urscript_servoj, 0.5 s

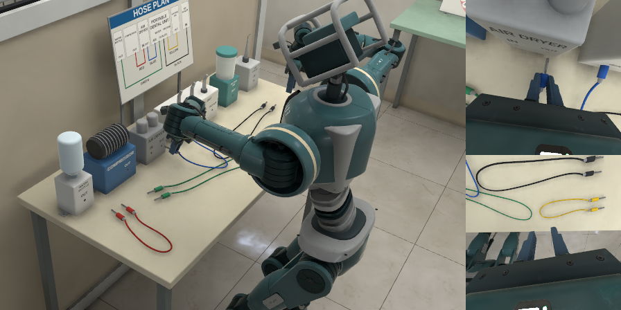R joints 50 96 -40 125 98 -93 19, 322 -401 1027, 6 1 -100, 21 -98 0, 31. L joints 90 -1 -115 68 -101 60 -104, 559 -38 850, 34 0 -94, 0 -100 -1, 14. Torso joints 398. Base. Camera -397 1269 1977, 40 -72 -57, -84 -53 8
servoj([0.8738, 1.6804, -0.6929, 2.1741, 1.7128, -1.6237, 0.3242]) # right
rq_move(184) # right
servoj([1.5648, -0.0155, -2.0156, 1.1792, -1.7690, 1.0508, -1.8173]) # left
rq_move(224) # left
set_torso([0.398])
set_base([0.000, 0.000, 0.0000])

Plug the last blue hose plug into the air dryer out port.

servoj([1.5439, -0.0343, -2.0033, 1.0797, -1.7423, 1.0438, -1.9016]) # left
rq_move(255) # left
set_base([0.000, 0.000, 0.0001])
